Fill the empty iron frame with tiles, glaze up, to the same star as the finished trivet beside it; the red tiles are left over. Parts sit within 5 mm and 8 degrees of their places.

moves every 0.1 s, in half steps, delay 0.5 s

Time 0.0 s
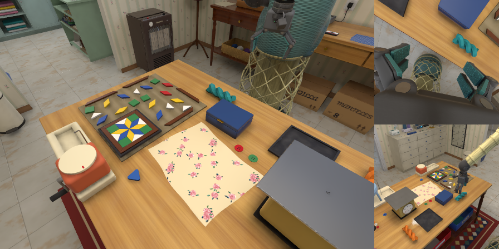C546 R574581429500600499414500551112e565447522

hold
B504500501
B514500505
B527500510
B539501515
B548501518
B555501519
B559501521
R501502498 B559501521
B555501520
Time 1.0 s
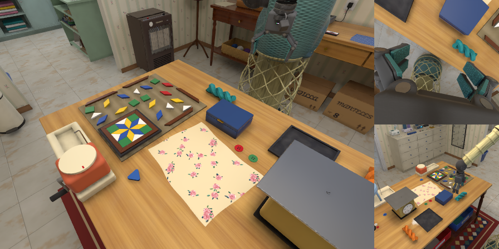C546 R572581420499600499413500550112e562447515

B549501518
R500496503 B540501514
B528500510
B515500505
hold
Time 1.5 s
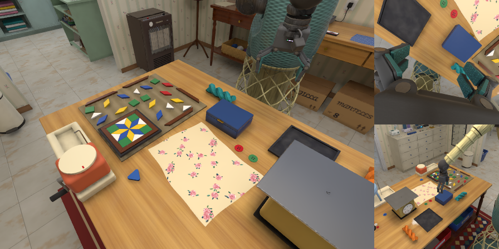C546 R569582387500600500410500543112e552447482

hold
hold
hold
hold
hold
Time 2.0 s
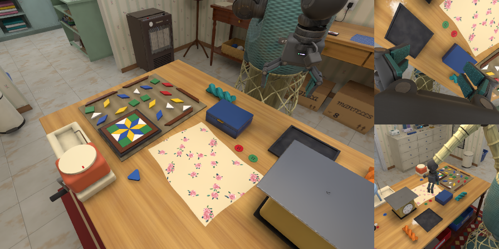C546 R568581370500600500408500539112e547447461

hold
hold
R497500500500500500460
R487502508500500500460
R471504516500500500460
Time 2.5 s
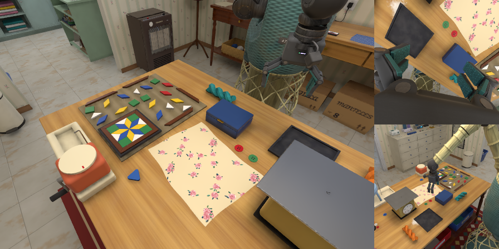C546 R569581370500600499408500539112e547447461

R450506525500500500460
R431508534500500500460
R419512540500500500469
R413514546e443500535
R408512545e439500537
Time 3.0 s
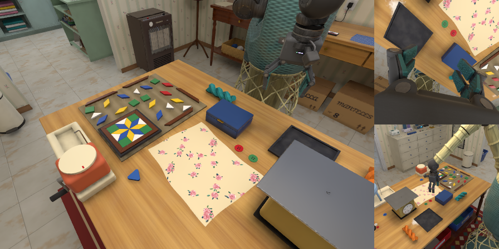C546 R567582371500600499408500539078e546447461

R407512546e443500538
R407512546e447502539
R410512546e449506540
R408512545
R407514546
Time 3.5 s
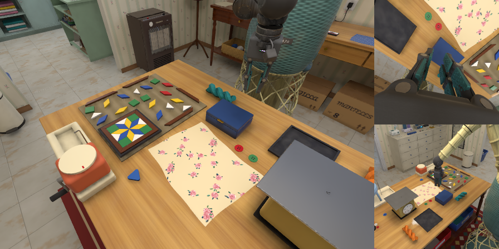C546 R546585382500600499408500539026e534446469

R407514546
R408512545
R408512545502500501500e450514543
R408512545e448516544
R407512546e452516542
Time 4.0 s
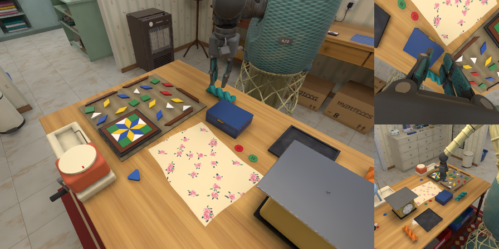C546 R520588395500600499408501539026e518447481

R408512545e457516543
R416510541
R427508536
R443508528
R460506518
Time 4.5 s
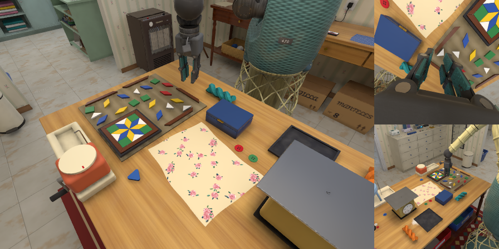C546 R494592408501600500408501539026e503451493

R476502510
R486500505
R496498502
hold
hold
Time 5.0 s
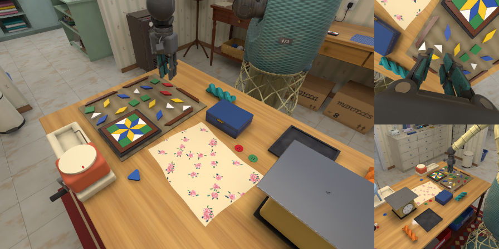C546 R474595418500600500408501539026e493455504

hold
hold
hold
R503498500
hold
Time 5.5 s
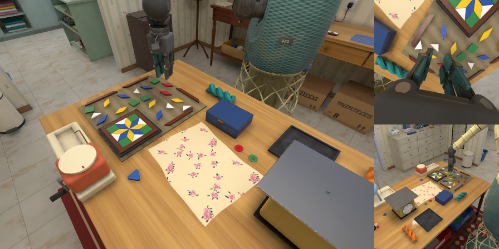C546 R471595419500600500408500539026e492456505

hold
R501500498
hold
R487504493500502500500
R467514484500508500500e479518485
R446526473500514500500e468530472
R425534463500518500500
R414538458500520500500
R414538458499522502500
R414536458499522502500
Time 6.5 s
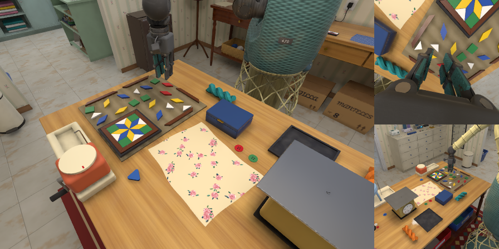C546 R470595418500600500408500540026e492456504

R413536460499522502500
R425534463499518502500e470548463
R447524474498512503500
R471512486498508503500
R491500496
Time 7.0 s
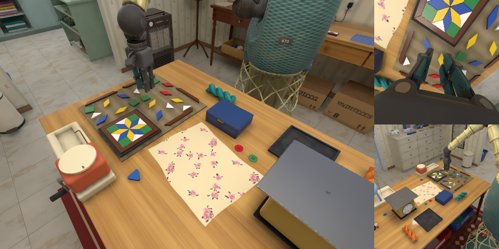C546 R450605409500600500416500555026e482467493

hold
hold
hold
R490504507
R476508520
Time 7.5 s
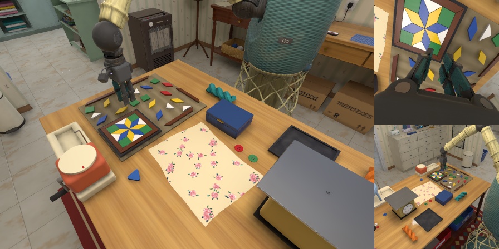C546 R432612401500600500425500566026e475478484

R460514535500502500500
R444520546500504500500
R431524554500504500500e466528537
R425526559500504500500e462532542
R426526562500504500500e466532540
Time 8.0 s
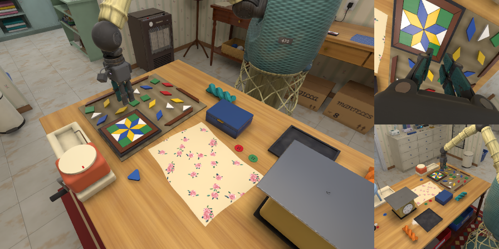C546 R431612401499600499425500567026e475478484

R424524561502506501500e469532537
R425526559500506503500
R427526561499504502500
R431526558500504500500
R439526550
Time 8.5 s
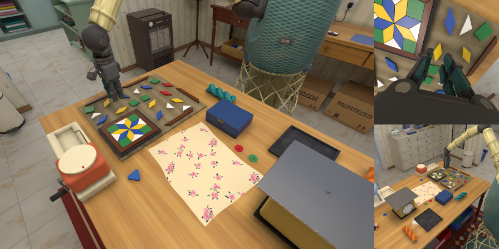C546 R415618414500600499427500569026e467485493

R454526536500502503500
R468524527500502503500
R482516514
R494510508
R500504503e494510505
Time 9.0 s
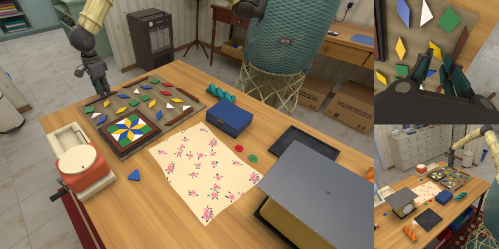C546 R394626432500600499431500572026e458495503

hold
hold
hold
hold
hold
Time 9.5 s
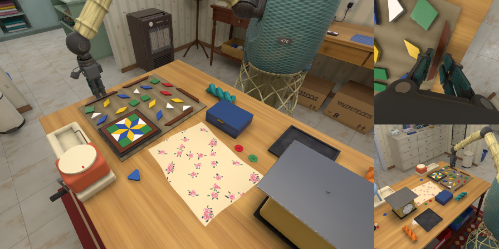C546 R385632438499600499431500573026e455500505

hold
hold
R500500500
R500498500
hold
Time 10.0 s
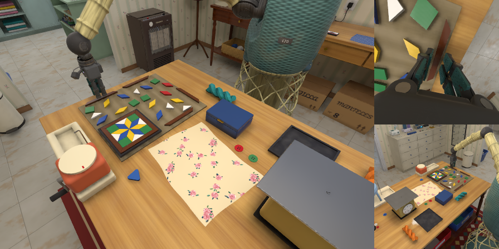C546 R386632438499600500431499573026e454501506

hold
hold
hold
hold
hold
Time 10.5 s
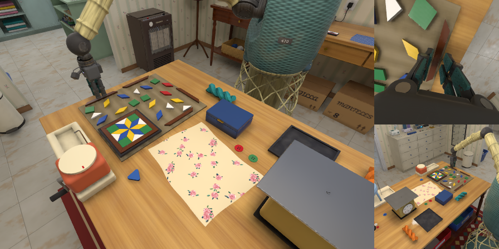C546 R385633439499600500432500573026e454501506

hold
R503496500
R504494498
hold
hold
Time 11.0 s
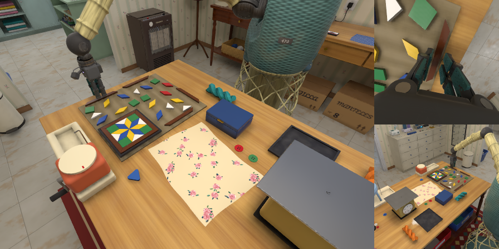C546 R385633439499600500432500573026e454501506

hold
R502508501500502500500
R502516501
R500518500501502498500
R501516498
R503510500
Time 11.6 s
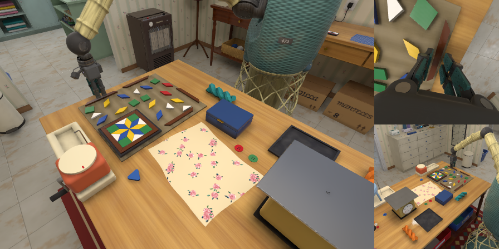C546 R386632438499600500432499573026e454501506

hold
hold
R502498501499500502486
hold
hold
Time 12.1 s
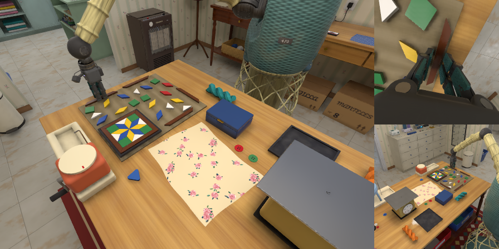C546 R385637438500600500433500574026e453504504

hold
hold
hold
R501488498
R501470498500500500540
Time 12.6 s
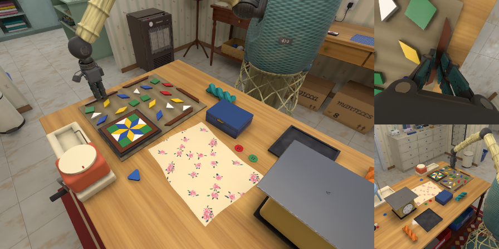C546 R386636439499600500433500574012e453503504

R503448500500500500540
R504434501500500500540
R507428500500500500540e516464519
R509432501502500501535e515468521
R506458502e509482511
R504484501
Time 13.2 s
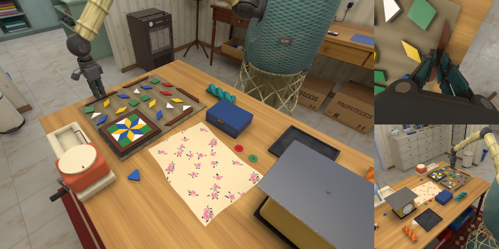C546 R385633439499600500433500574022e454502505

hold
hold
hold
hold
hold
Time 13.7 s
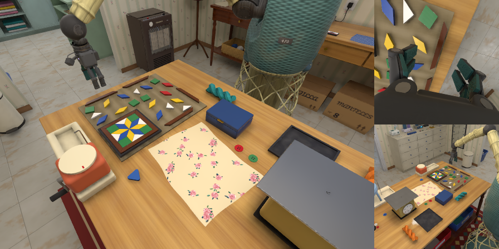C546 R387617439499600500433499574090e458492509

hold
hold
R503498500
hold
hold
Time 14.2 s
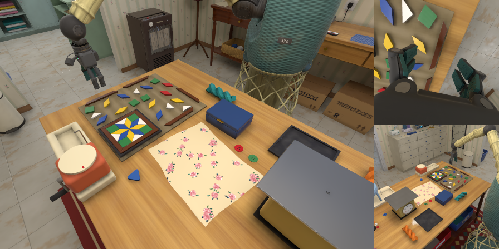C546 R386618439499600500433499574090e458492509

R497520500498500499460
R498538499500500500460
R497554498500500500460
R497556498500500500460
R498544499500500500477
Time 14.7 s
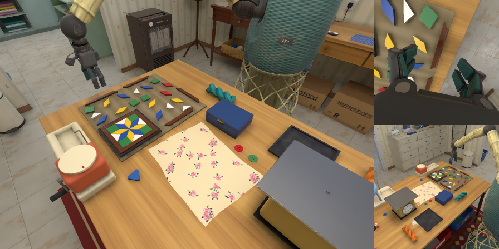C546 R387617439499600500433499574090e459492509

R500526500
hold
R503500500
hold
hold
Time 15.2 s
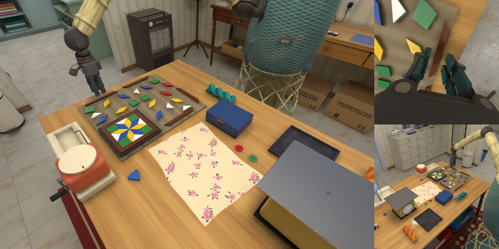C546 R386630439500600500433499574026e455499506

hold
hold
hold
R500500500
hold
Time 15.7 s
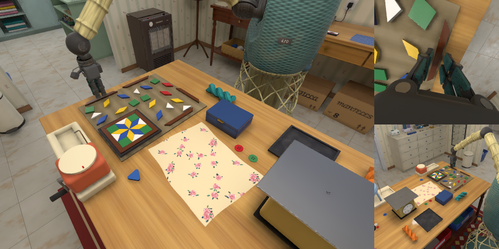C546 R385632439499600500433500574026e455501505

hold
R502508501
R500518503
R500520500
R500516500
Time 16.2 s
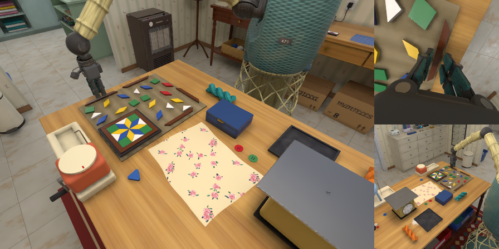C546 R385632439499600500433500574026e455501505

R502510501
R503502500
hold
R503498500500500500487
hold
